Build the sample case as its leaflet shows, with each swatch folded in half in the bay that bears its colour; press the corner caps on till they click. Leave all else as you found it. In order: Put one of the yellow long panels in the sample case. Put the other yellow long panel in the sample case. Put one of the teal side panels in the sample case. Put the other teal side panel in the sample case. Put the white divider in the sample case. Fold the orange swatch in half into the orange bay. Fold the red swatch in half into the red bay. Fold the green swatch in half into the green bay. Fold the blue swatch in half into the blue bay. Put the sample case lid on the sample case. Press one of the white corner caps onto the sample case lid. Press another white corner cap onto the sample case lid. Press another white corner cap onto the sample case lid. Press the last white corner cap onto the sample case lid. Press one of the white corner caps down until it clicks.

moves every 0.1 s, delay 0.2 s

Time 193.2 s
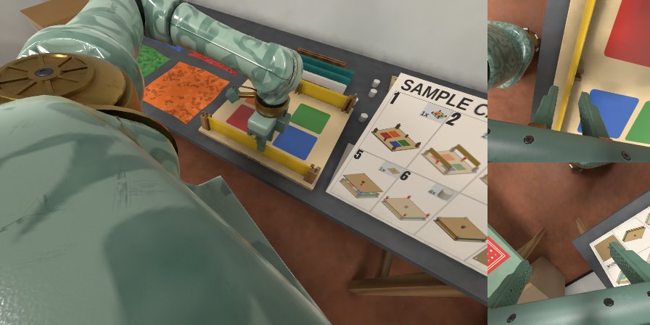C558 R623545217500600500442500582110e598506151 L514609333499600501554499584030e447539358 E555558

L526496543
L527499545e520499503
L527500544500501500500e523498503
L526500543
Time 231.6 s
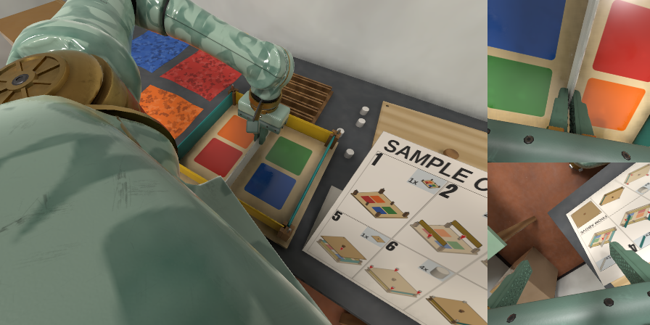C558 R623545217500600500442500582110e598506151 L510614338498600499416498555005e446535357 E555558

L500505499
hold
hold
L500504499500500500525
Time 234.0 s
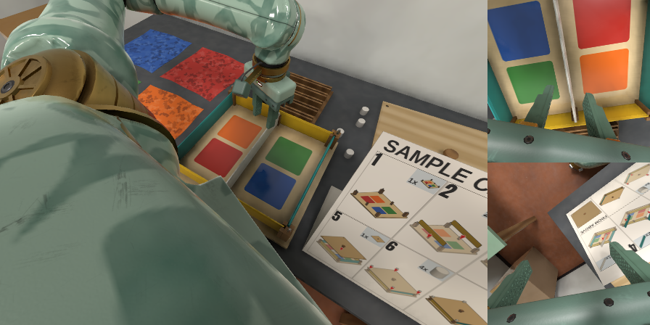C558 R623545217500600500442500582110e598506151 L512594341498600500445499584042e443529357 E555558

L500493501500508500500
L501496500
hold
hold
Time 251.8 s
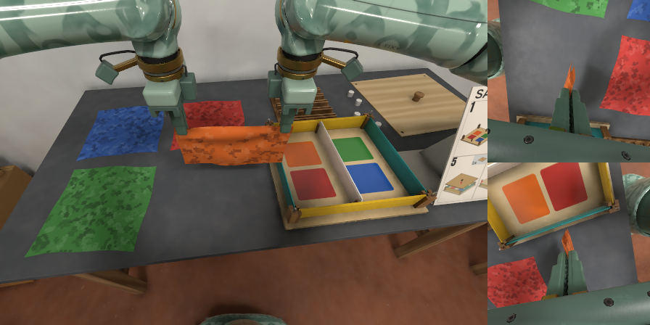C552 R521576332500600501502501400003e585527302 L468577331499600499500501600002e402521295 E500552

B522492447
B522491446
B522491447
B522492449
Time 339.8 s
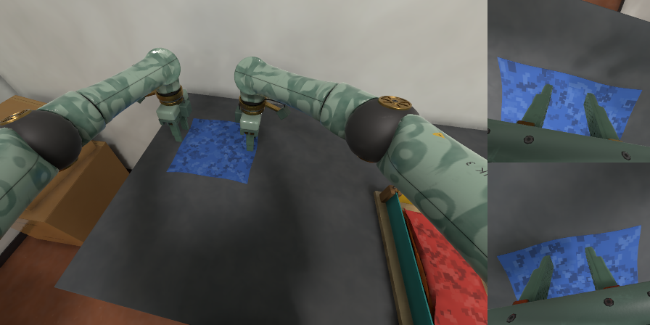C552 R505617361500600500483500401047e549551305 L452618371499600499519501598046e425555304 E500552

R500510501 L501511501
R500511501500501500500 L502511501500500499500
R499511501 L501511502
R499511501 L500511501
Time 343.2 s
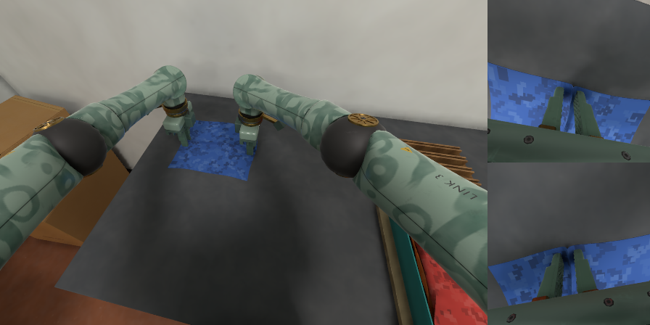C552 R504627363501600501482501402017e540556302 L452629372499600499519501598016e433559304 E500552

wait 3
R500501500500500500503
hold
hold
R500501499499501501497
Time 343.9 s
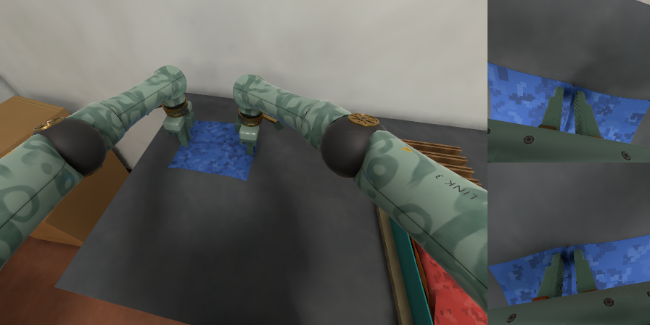C552 R504627363501600501483501402017e540556302 L452629372499600499519501598016e433559304 E500552

hold
R500501499500500500500
hold
hold
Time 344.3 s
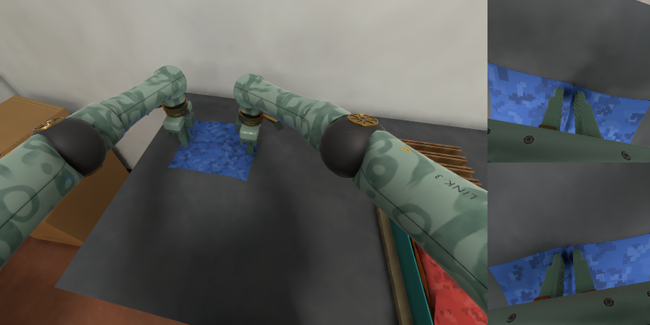C552 R504627363501600500482500402014e540556302 L452629372499600499519501598016e433559304 E500552

hold
hold
R500501499500500500503
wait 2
R500501500500500500497
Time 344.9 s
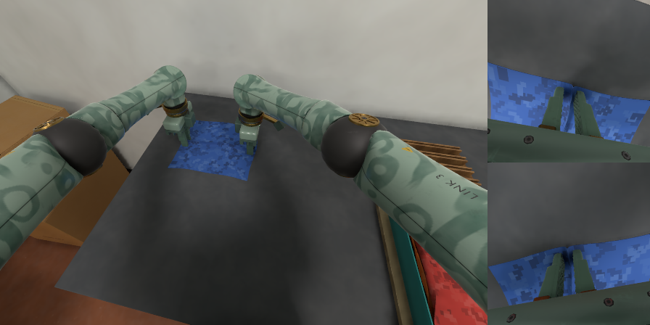C552 R504627363501600501482501402017e541556302 L452629372499600499519501598016e433559304 E500552

hold
hold
hold
hold
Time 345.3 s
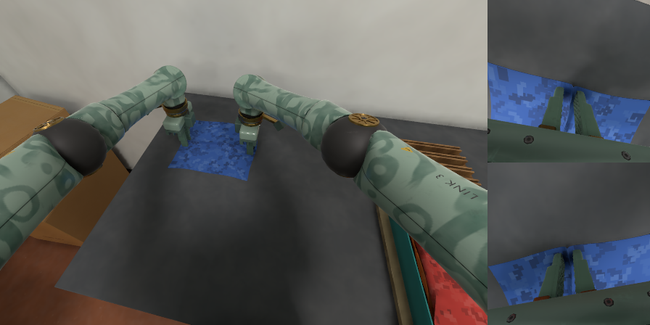C552 R504627363501600501482501402014e540556302 L452629372499600499519501598016e433559304 E500552

hold
R500501499500500500503
hold
hold
R500501500499500500497
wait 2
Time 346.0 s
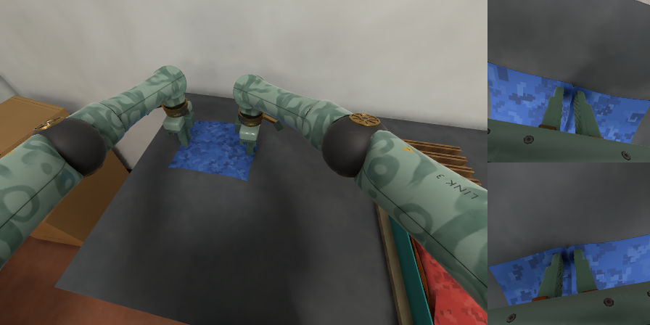C552 R504627363501600501482501402017e541556302 L452629372499600499519501598016e433559304 E500552

hold
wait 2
R500501499500500500503
hold
R500501499500500500497
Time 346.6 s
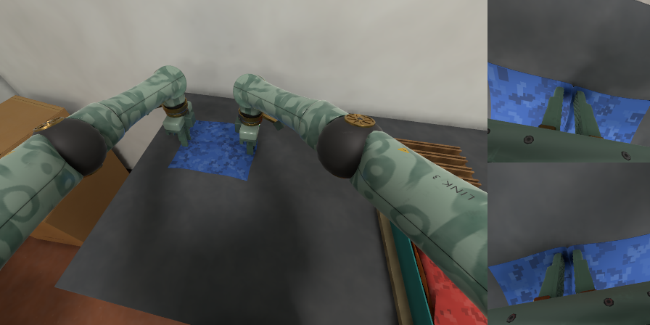C552 R504627363501600500482500402014e539556302 L452629372499600499519501598016e433559304 E500552

hold
hold
R500501499500500501494 L500501499500500500492
hold
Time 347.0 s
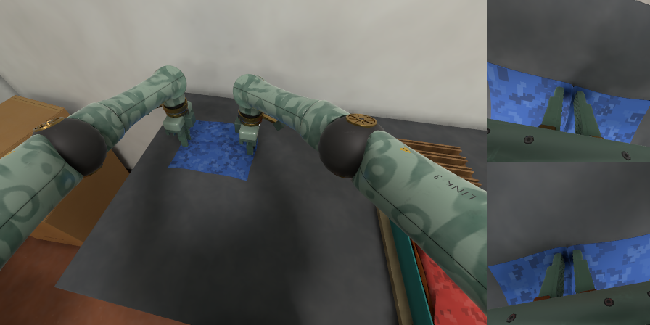C552 R504627363501600500482501402014e539556302 L452629372499600499519501598016e433559304 E500552

L500501499500500500497
hold
L500501499500500500506
R500501500500500500495 L500501499500500500495
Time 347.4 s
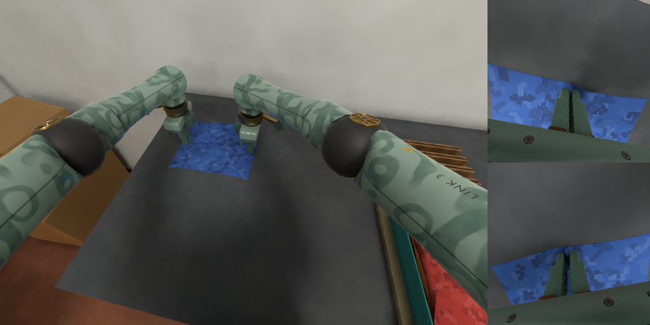C552 R504627363501600501482501402007e541556302 L452629372499600500519500598002e432559304 E500552

hold
hold
hold
hold
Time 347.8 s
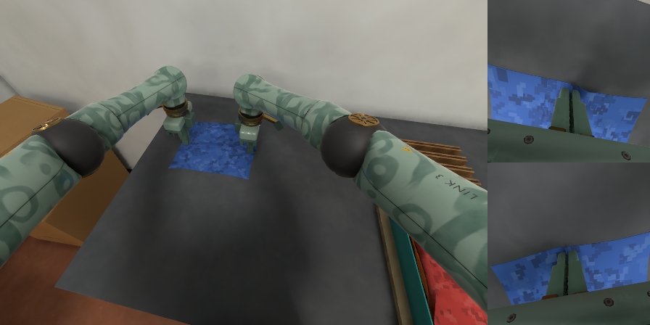C552 R504627363501600501482501402003e540556302 L453629372499600500519500598002e432559304 E500552

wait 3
R500495500 L500496499
R500489500 L499489499
R500480500 L499479500
R500473499 L500473499
R500470499 L501471499
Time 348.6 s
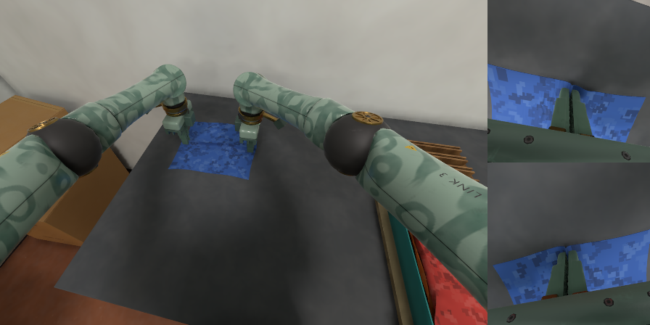C552 R504625363501600501482501402003e542555302 L452627371499600500519500598002e430559304 E500552

R500470499 L501470500
R500469500 L500469500
R500469500e505481504 L500469499
R500469499 L500469498
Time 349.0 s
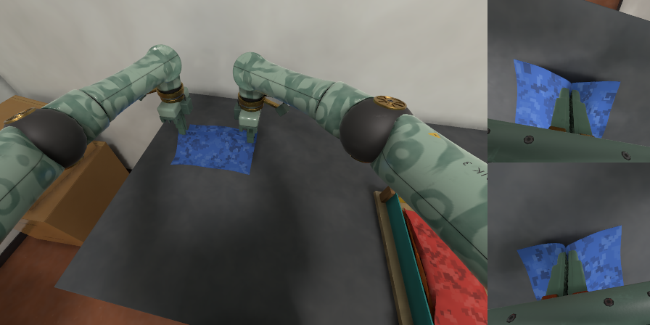C552 R504613363501600501482501402003e547550305 L452615372499600500519500598002e426554304 E500552

R500470499 L500469499e496482502
R501470499 L501470499
R501470496500501500500 L502470498499501499500
R503474489500505500500 L505475496500505499500
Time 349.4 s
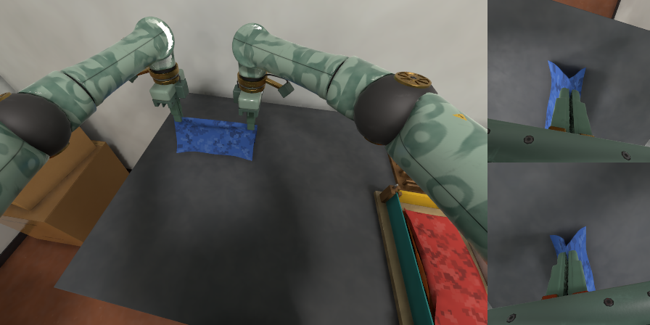C552 R504600363501600501482501402003e550542306 L452602372499600500519500598002e424548305 E500552

R504479481500508500500 L508480495500508500500
R506483475499510500500 L510484494500510500500
R506485473499511500500 L511484493500511500500
R506486473499511500500 L512485492500511500500
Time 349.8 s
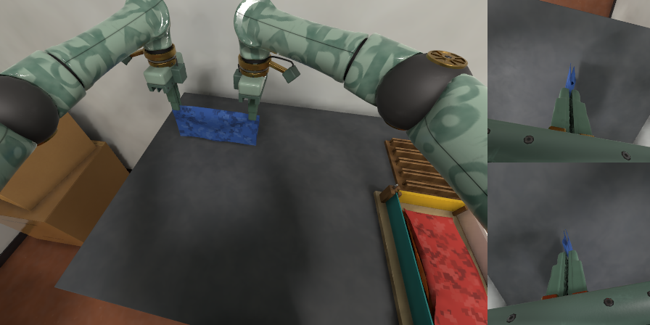C552 R505589358501600501476501403003e557537307 L454591371500600500525500597002e423543306 E500552

R506486473499511500500 L512486492500511500500
R505487472499512500500 L514487492499512500500
R505489471499512500500 L514488492499512500500
R504490471500512500500 L516489492500512500500
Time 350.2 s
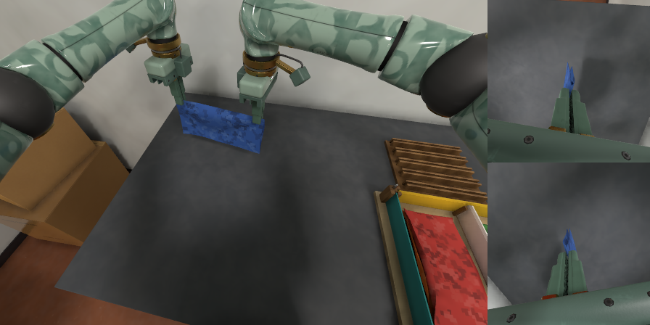C552 R508583347501600501461501408003e568531306 L459585368500600500541500591002e423541306 E500552

R504490471500512500500 L516490491500512500500
R503492470499513501500 L517492490500512500500
R503493470499513501500 L517493489500513500500
R502494470499513500500 L519494489500513500500
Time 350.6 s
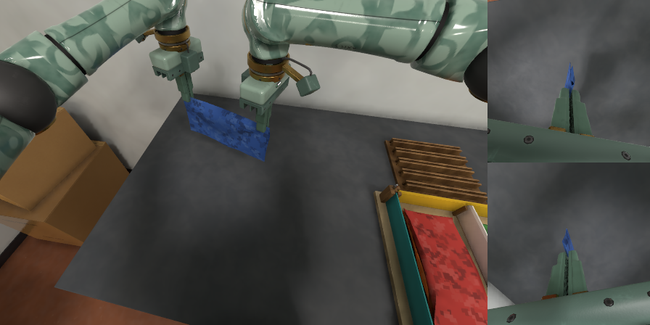C552 R510579335501600501445501416003e576525304 L466580364499600499556501583002e425539306 E500552

R502495469499514500500 L520494489500513500500
R501496469499514500500 L520496488499514499500
R501497471499514500500 L520497488499514499500
R500498474500512500500 L519498488500512500500
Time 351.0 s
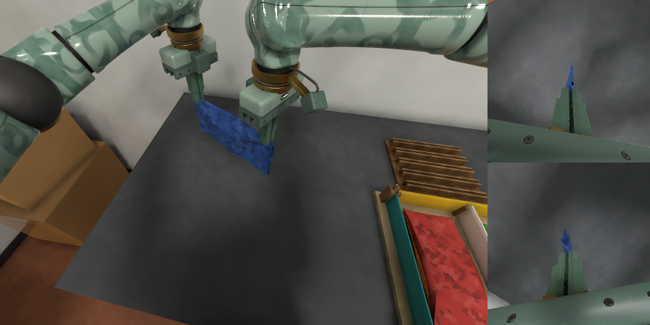C552 R511577322500600500430500429003e581519302 L474578360499600499571501570002e427538307 E500552

R500499477500510500500 L517498489500511500500
R500499482499508500500 L513499491500508500500
R500500488499506500500 L509499494500506500500
R500500494 L505500497
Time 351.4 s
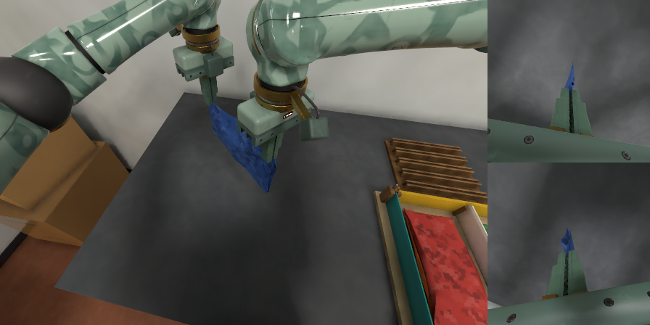C552 R511576311500600500418500442003e583513300 L482577355499600499583501556002e430538307 E500552

R500500498500501500500
R500499499
hold
hold
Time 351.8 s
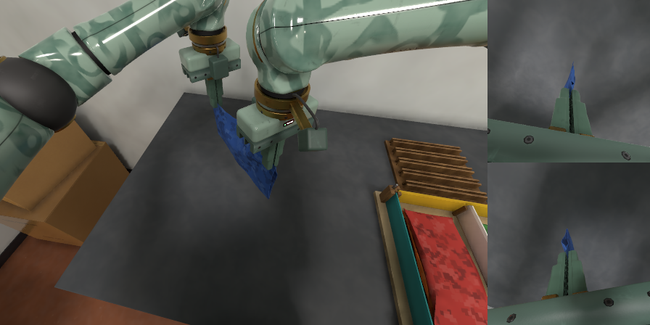C552 R511576308500600499415500447003e583512299 L484577353499600499586501551002e431538307 E500552

hold
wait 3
B500498498
B500492491
B499484481
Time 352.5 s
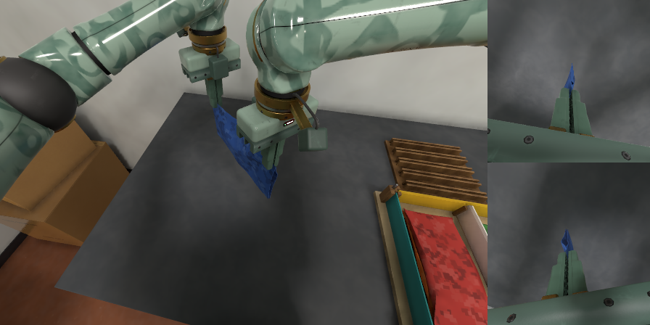C552 R511576308500600499415500447003e583512299 L484577353499600499586501551002e431538307 E500552

B499476471
B498468462
L502499499 B498460454
B497454447
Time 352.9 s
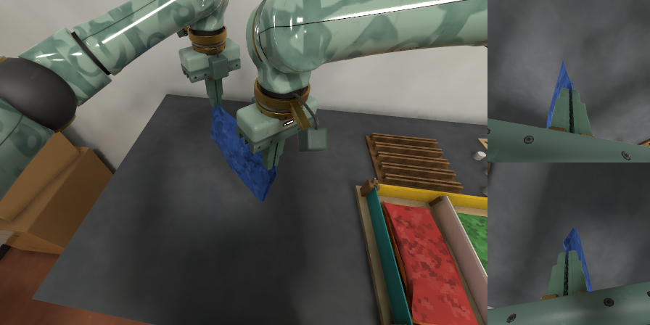C552 R512576308501600499415500447003e580512300 L484577353500600499586501551002e429539306 E500552

B496449441
B496445435
B495442431
B495439428
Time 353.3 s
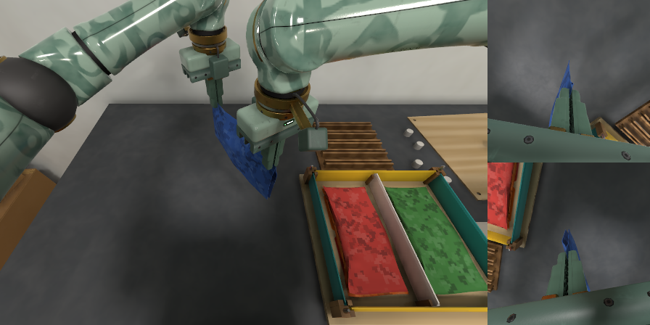C552 R512576308501600499415500447003e578512301 L484577353499600498586501551002e426538305 E500552

B495438427
B495438428
B495440429
B495443433
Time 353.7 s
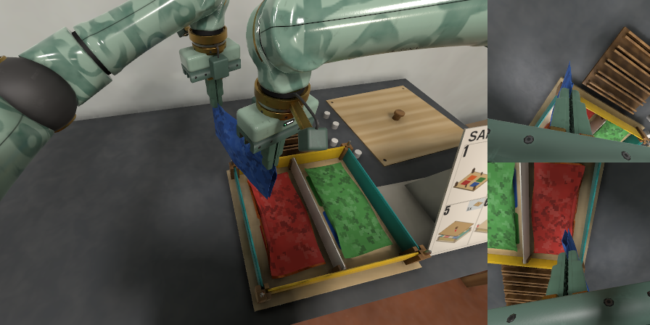C552 R511576308500600499415500447003e577512301 L484577353499600498586501551002e425538305 E500552

B496446437
B496451443
B497457449
B498464457
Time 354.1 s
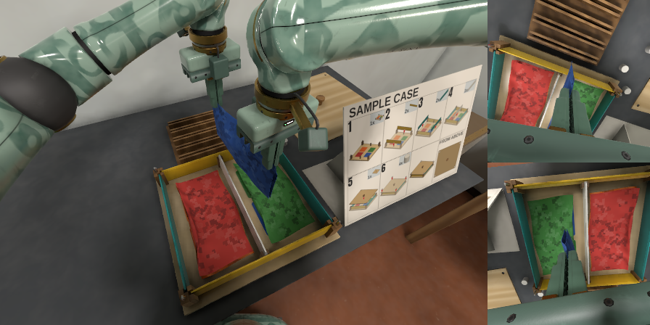C552 R511576308500600499415500447003e578512301 L484577353499600499586502551002e427538306 E500552

B499471466
B499479476
B500488486
hold
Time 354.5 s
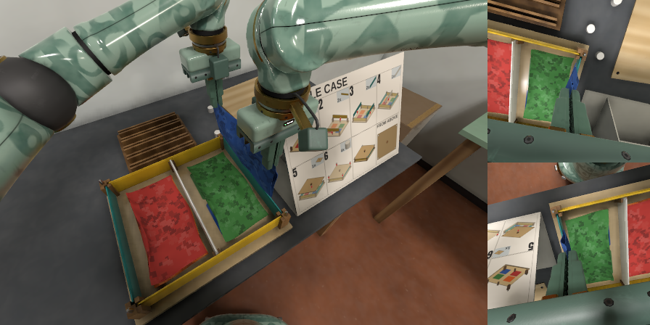C552 R511576308500600499415500447003e580512300 L484577353499600499586502551002e429538307 E500552

hold
hold
hold
hold
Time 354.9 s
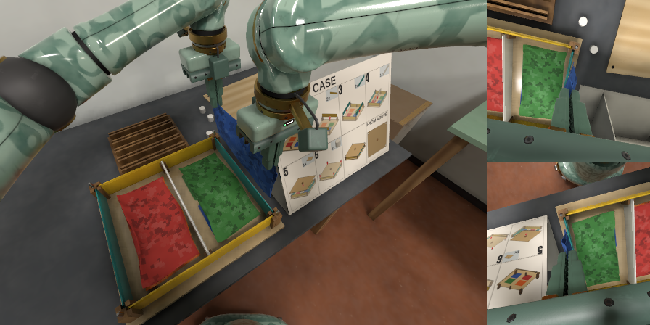C552 R512576308501600499415500447003e583512299 L484577353499600499586501551002e432538307 E500552

hold
hold
hold
hold
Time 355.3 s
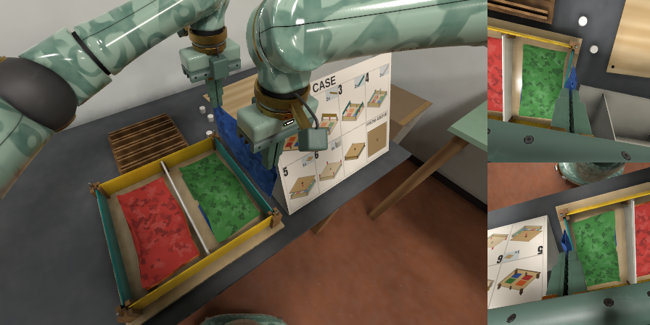C552 R511576308500600499415500447003e583512299 L484577353499600499586501551002e432538307 E500552

hold
hold
hold
hold
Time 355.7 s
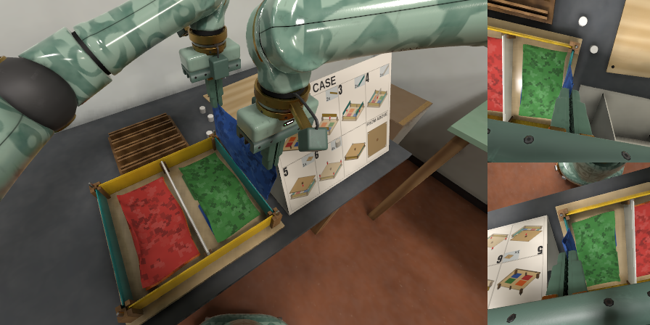C552 R511576308500600499415500447003e583512299 L484577353499600499586501551002e431538307 E500552

hold
hold
hold
hold
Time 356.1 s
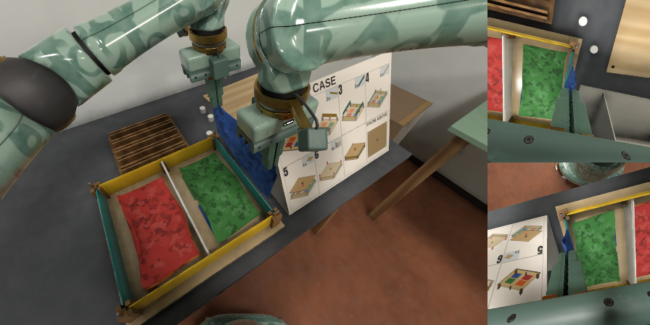C552 R511576308500600499415500447003e583512299 L484577353499600499586501551002e431538307 E500552

hold
hold
hold
hold
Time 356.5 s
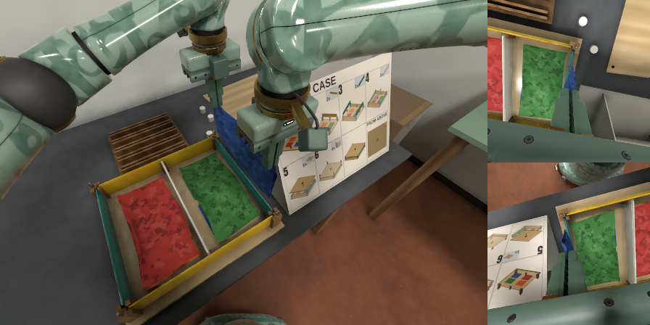C552 R511576308500600499415500447003e583512299 L484577353499600499586501551002e431538307 E500552

hold
hold
R502501501 L502501501
R505503504 L504503503
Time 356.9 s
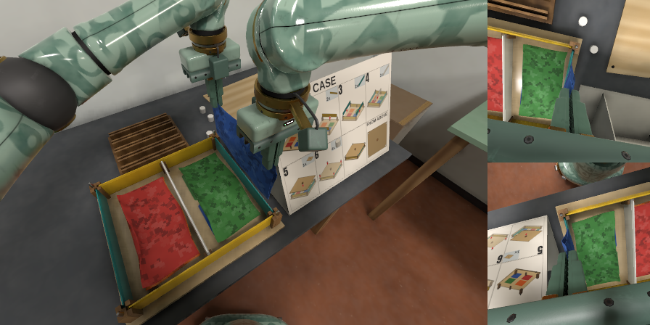C552 R511576308500600499415500447003e583512299 L484577353499600499586501551002e431538307 E500552

R508505506500499500500 L507505506
R510507508 L508506507501499500500
R510510508501499500500 L508509506
R508512506 L506512505
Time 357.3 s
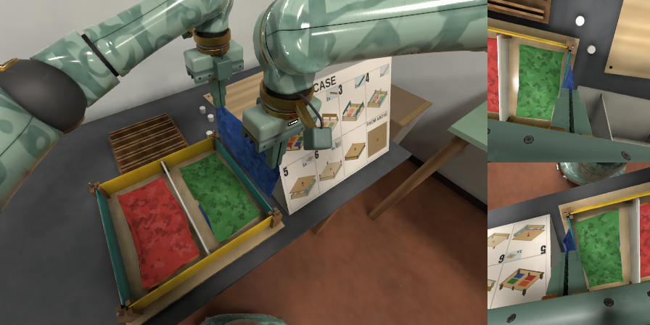C552 R514578310500600499416500446003e584513299 L486579355499600498586501551002e434539307 E500552

R504515503 L504515503
R501516500 L501516501
R499517499 L499516500
R499517499 L499517499
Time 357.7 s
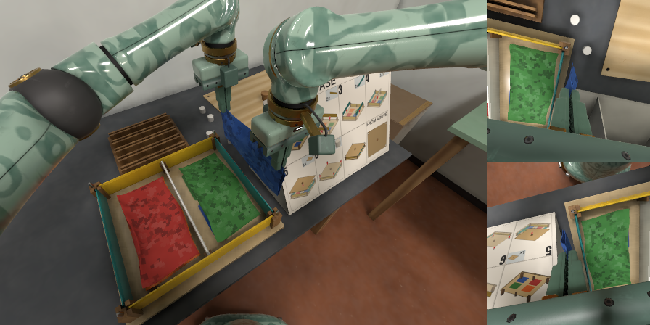C552 R517584312500600500416500446003e587518299 L488584357499600499585501552002e438542307 E500552

R497517497 L497516497
R494515496 L494515496
R491511493501500499500 L490511494501500499500
R488507492502500498500 L488507492501499498500
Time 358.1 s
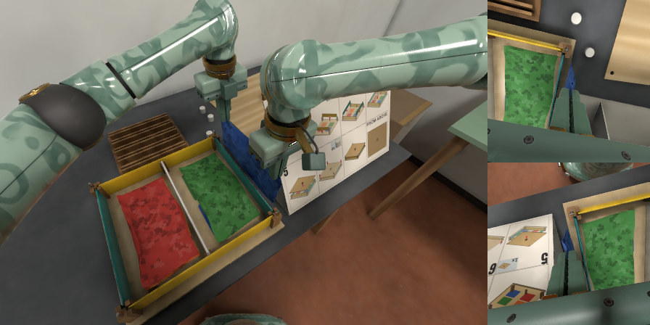C552 R515591312500600500416500446003e586522301 L488592357499600499585501552002e437547307 E500552

R486505490 L487504490501500498500
R486504491501500498500 L486504490501500498500
R487505491501500498500 L486506491501500498500
R486506491501500498500 L487506491501500498500
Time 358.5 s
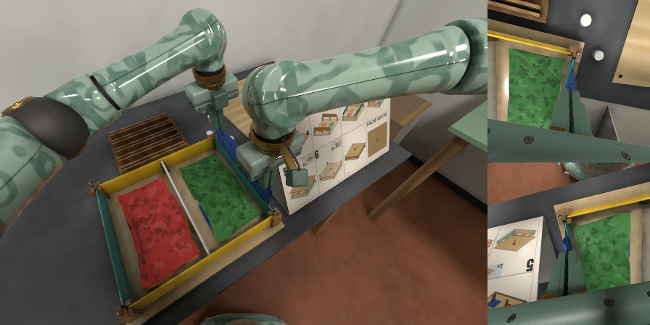C552 R511594308502600502416503445003e581523303 L483595353502600501585498552002e429551306 E500552

R487507491501500498500 L488508491501500498500
R488509492502500498500 L488509492501500498500
R489510492502500498500 L488510493501500498500
R489510492502500498500 L489510493501500498500
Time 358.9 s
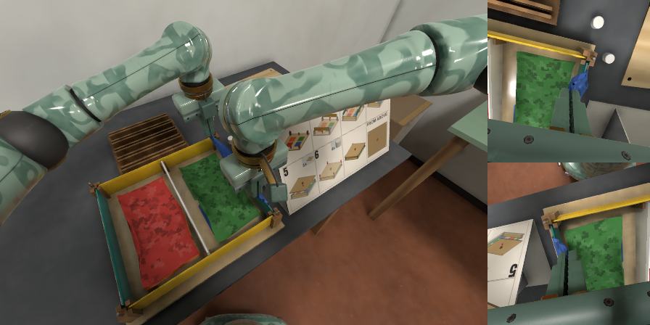C552 R505597305506600503416507446003e573523305 L477598350505600503585494553002e420555303 E500552

R489510492501500498500 L489510492502500498500
R489510492501500498500 L489510492502500498500
R489511493502500498500 L489511493501501498500
R490511493502500498500 L490512493501501497500
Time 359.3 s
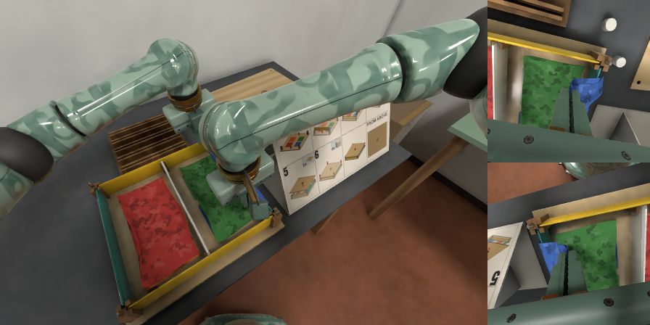C552 R500602302509599505417511446003e565524306 L472603347508600505584490553002e413559299 E500552

R490512493502501498500e483509501 L491512493502500497500
R490512493502500498500 L491512493502500498500
R491512493501500498500 L491513494501500498500
R491512494501500498500 L490512494501500498500
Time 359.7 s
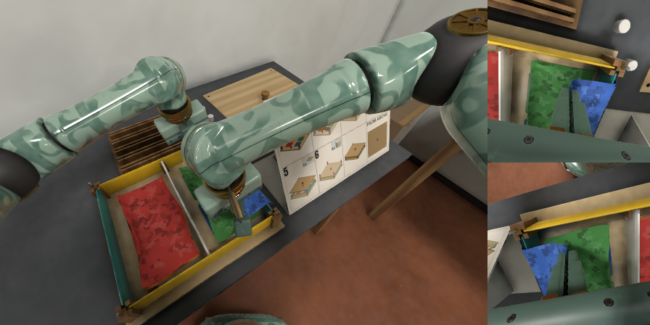C552 R496607299512599508417515446003e557527306 L468608344512599507584486552002e406564295 E500552

R491513494502500498500 L490513493502500498500
R490512493502500498500 L490512493502500497500
R490512493502500498500 L490512494502500497500
R490512493502500497500 L491512494
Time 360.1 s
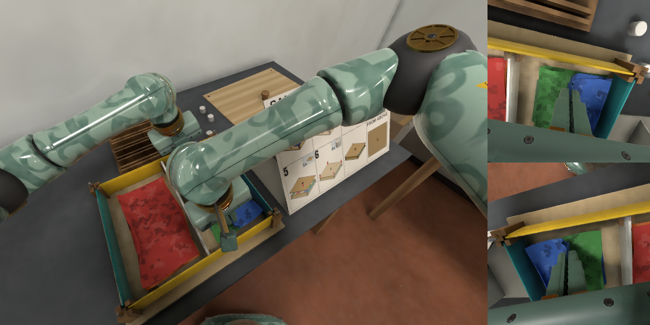C552 R492613296516598510418519447003e549530306 L464614341515598510584482552002e401568290 E500552

R490512493 L491512493501500498500
R491511493501500498500 L490512493502500497500
R492511494502500498500 L491511494
R493510495502500498500 L493510495501500498500
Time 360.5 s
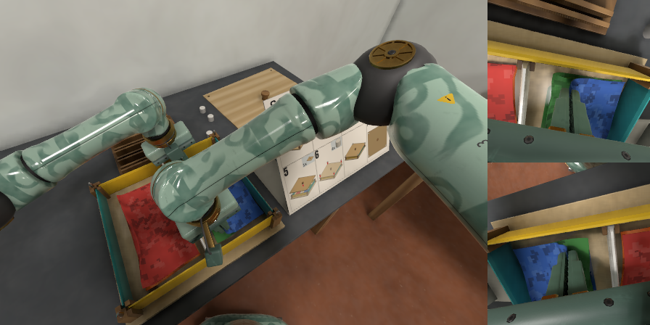C552 R488618294519597512418523447003e541533305 L460619339519598511583478551002e396572285 E500552

R495507496 L495507496
R497505497 L497505497501500499500
R498503498 L498503499
R499501499500500499500
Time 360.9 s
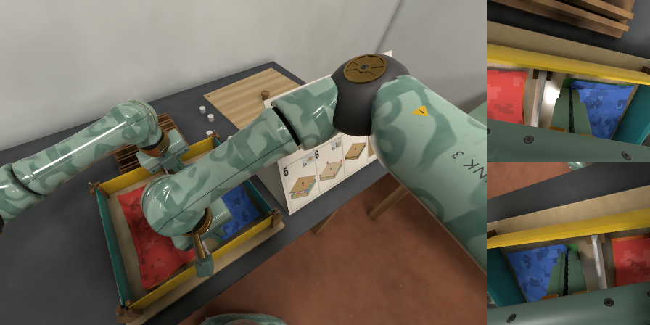C552 R485622292521597514419525447003e535536303 L457623337521597513582475551002e393574280 E500552

hold
L500499499
R500499499500500500513 L500499499500500500513
hold
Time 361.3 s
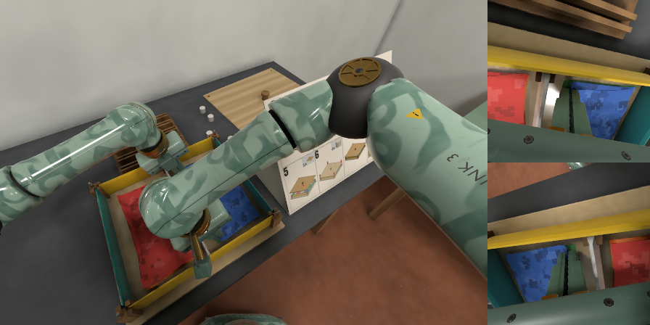C552 R485623292522597514419526447003e534537303 L456623337522597513582475551002e392575279 E500552

hold
hold
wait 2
R499495499 L500494499
R498489499500500501500 L499489498500500501500
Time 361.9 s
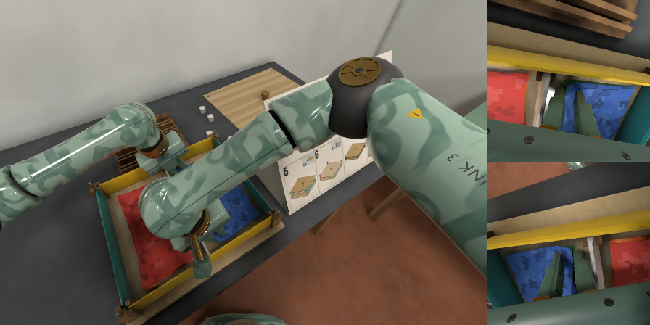C552 R484623292522597514419526447016e534536303 L456623337522597513582475551015e392575279 E500552

R497482498500500502500 L497482497
R497477497499500502503 L497477496499500502503
R497474498497500505500 L497474497497500505500
R499474499495500507505e523491506 L499473498495500507505
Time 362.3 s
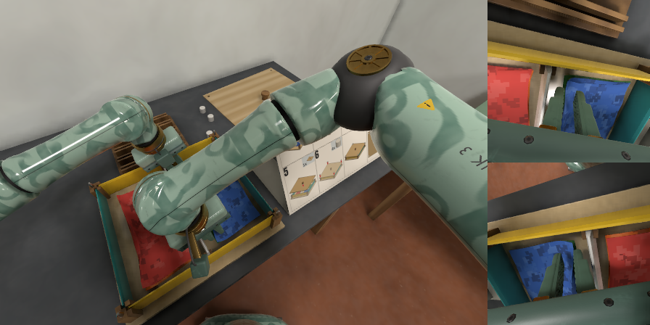C552 R483617291520597514419525447016e535533303 L456618336521597513582476551016e391572280 E500552

R501473500495500508500 L501472500494500508500
R501473500495500508515 L501473500494500509515
R501476500495500508500 L502475500495500508500
R503479502495500507508 L503478501495500507508
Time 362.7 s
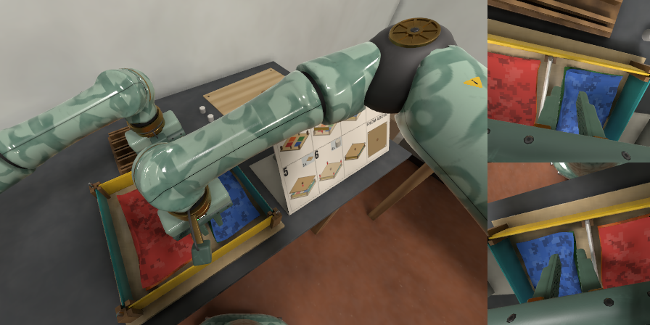C552 R483606291510599507417513446037e542528305 L455607336510599506584488552036e392564286 E500552

R503484502496500505500 L503483501496500505500
R502489501497500503500 L502488501497500504500
R501494500499500502500
L500498499
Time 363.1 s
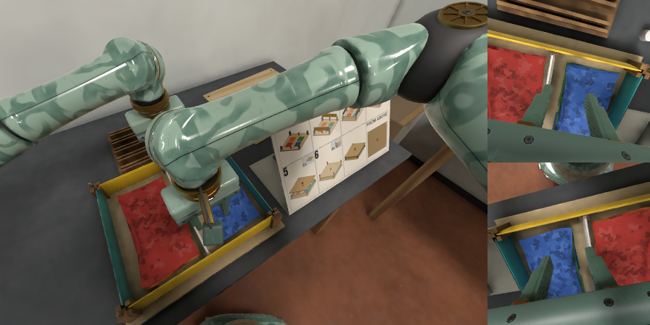C552 R484598291501600501416501445047e551526306 L456598336501600500585499553046e397555293 E500552

hold
L500499500
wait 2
B501499502
B503497510
